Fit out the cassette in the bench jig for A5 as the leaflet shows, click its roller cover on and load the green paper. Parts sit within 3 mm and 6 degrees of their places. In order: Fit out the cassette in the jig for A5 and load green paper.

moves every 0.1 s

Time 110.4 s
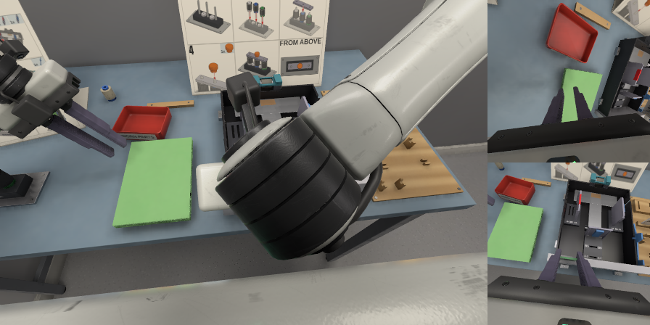C557 R501585300494586550599500512039e564512310 L430592323542590505580460544025e370545253 E494556

R500506500
R500506501
R500504501
R500500500
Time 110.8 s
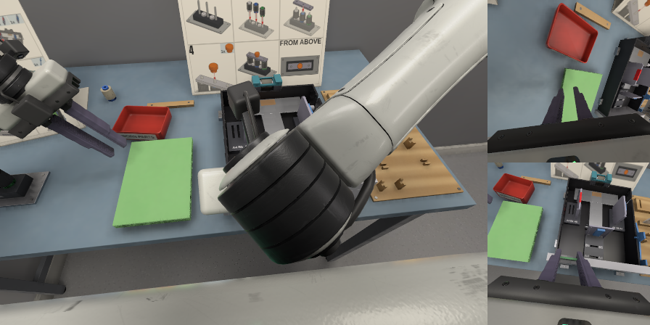C557 R501587300494586550599500512039e563513310 L430592323542590505580460544025e370545253 E494556

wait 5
R500500500500500500517
hold
hold
hold
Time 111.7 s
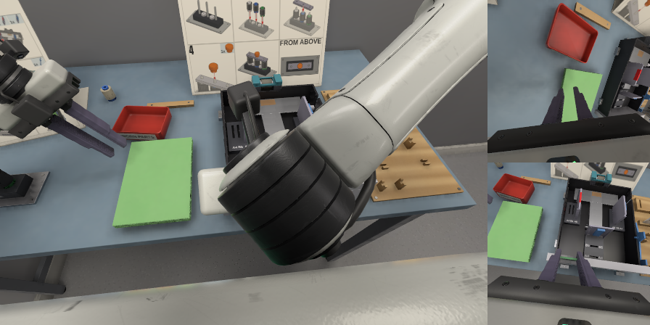C557 R501587300494586550599500512045e563513310 L430592323542590505580460544025e370545253 E494556

hold
hold
hold
hold
R499489501
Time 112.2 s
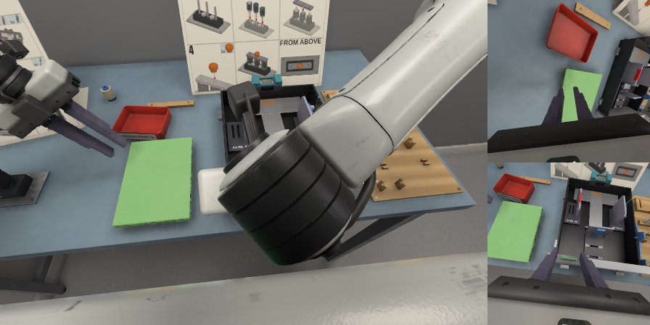C557 R501587300494586550599500512056e563513310 L430592323542590505580460544025e370545253 E494556

R498479502499500501468
R494474506496501502500
R489474510492503504500
R483481516488504506500
